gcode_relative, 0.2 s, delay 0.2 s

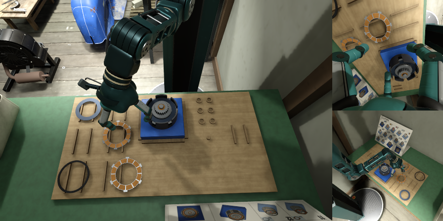R 438 -84 963, -1 1 -100, -86 52 1, 99, tips 0 -57 152, 50 29 153, -50 29 152. Base. Camera 645 93 1450, -45 -12 -89, -24 97 -1

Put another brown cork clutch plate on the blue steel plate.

G91 G1 X9.7 Y-14.8 Z-29.6 A-0.1 B0.1 C-4.2 S98.1
